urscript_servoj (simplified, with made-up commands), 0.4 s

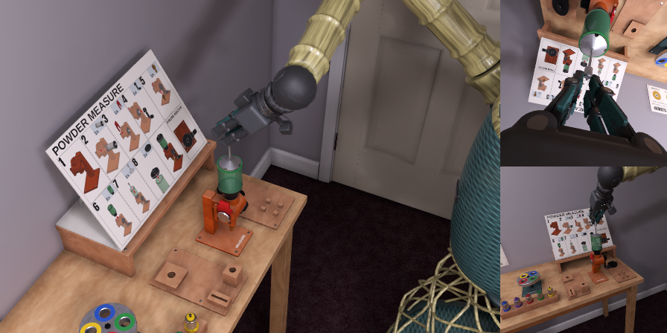R joints 131 11 75 100 87 82 -81, 734 150 359, 65 -12 -75, 20 98 3, 13. Torso joints 549. Base. Camera 414 1183 1320, 18 -69 -70, -97 -25 0
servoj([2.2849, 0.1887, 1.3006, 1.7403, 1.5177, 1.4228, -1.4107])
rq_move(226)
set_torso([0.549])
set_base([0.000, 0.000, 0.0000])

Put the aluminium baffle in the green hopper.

servoj([2.2499, 0.1801, 1.2657, 1.7763, 1.4798, 1.3931, -1.3571])
rq_move(238)
set_base([0.000, 0.000, -0.0002])
